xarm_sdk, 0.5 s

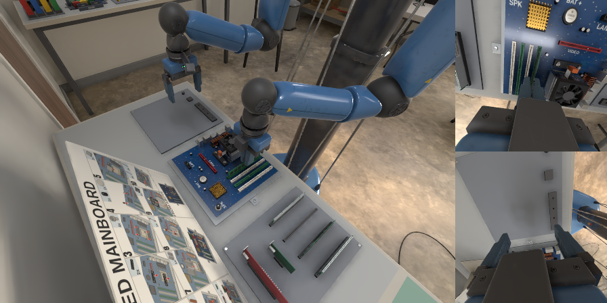R 411 -279 126, 0 0 -100, -100 0 0, 94. L 396 34 68, 1 0 -100, 0 -100 0, 8. Base. Camera 675 271 556, -40 -47 -78, -78 62 3
right.set_servo_cartesian([410.9, -279.0, 126.2, -179.7, 0.1, -90.2])
right.set_gripper_position(847)
left.set_servo_cartesian([395.7, 34.2, 68.2, 179.9, -0.4, 0.2])
left.set_gripper_position(69)
base.move(0.0, 0.0, 0.0)

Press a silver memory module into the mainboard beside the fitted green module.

right.set_servo_cartesian([410.9, -278.8, 126.1, -179.7, 0.1, -90.2])
left.set_servo_cartesian([392.1, 125.8, 75.7, 180.0, -0.3, 0.3])
left.set_gripper_position(142)
base.move(0.2, -0.1, 0.0)
